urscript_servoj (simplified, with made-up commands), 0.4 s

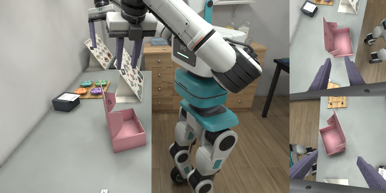R joints 130 46 -98 84 -50 93 -14, 466 -180 418, 9 41 -91, 86 -49 -13, 111. L joints 108 43 -63 84 -65 107 -36, 460 175 423, 8 -42 -90, -100 0 -9, 38. Torso joints 396. Base. Camera 597 757 625, -28 -83 -48, -94 34 -4
right: servoj([2.2639, 0.8085, -1.7022, 1.4690, -0.8679, 1.6231, -0.2400])
right: rq_move(34)
left: servoj([1.8816, 0.7582, -1.1013, 1.4712, -1.1288, 1.8655, -0.6324])
left: rq_move(179)
set_torso([0.396])
set_base([0.000, 0.000, 0.0000])

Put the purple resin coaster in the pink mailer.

right: servoj([2.2304, 0.7986, -1.7955, 1.4709, -1.0178, 1.5269, -0.0324])
left: servoj([1.8813, 0.7585, -1.1013, 1.4705, -1.1288, 1.8655, -0.6333])
